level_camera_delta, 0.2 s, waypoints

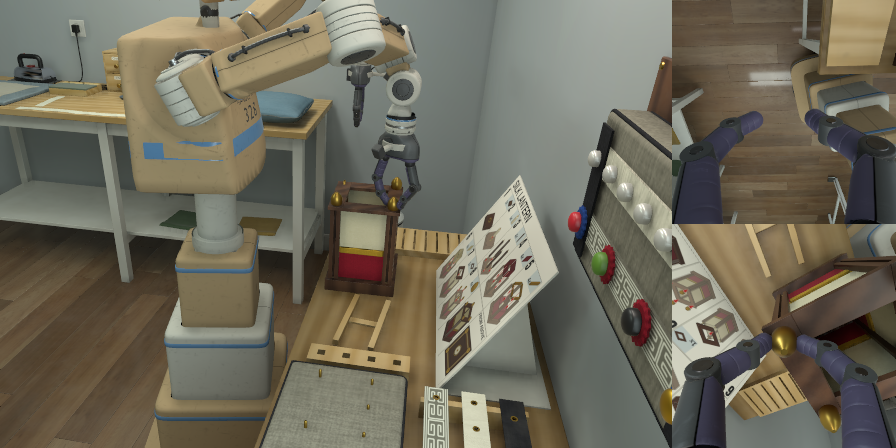R 135 442 1039, 0 100 -1, -77 0 63, 18, tips 0 -17 146, 0 17 146. L 73 383 1465, 0 100 1, -15 1 -99, 37, tips 0 27 146, 0 -26 146. Base. Camera 668, 1 43 90, 100 -3 0

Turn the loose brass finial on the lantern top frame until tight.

R500499500500558500485t500515493i500478490 L500500500500500500501t500500500i500500500 B500500500
